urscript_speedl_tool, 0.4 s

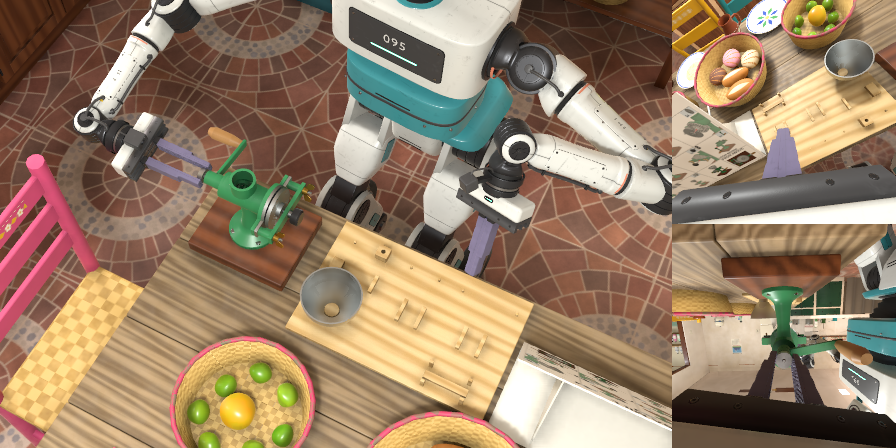R -277 1500 956, 89 0 -46, 45 -18 87, 27. L 238 1462 731, -19 87 -46, -68 22 70, 0. Base. Camera 1664, -1 87 49, 100 1 0

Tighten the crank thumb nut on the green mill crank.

speedl(in_tool([0.000, 0.001, 0.000, -0.01, 0.00, 1.07]), a=5) # right
rq_move(255) # right
speedl(in_tool([0.000, 0.000, 0.000, 0.00, 0.00, 0.00]), a=5) # left
rq_move(254) # left
set_base([0.000, 0.000, 0.000])
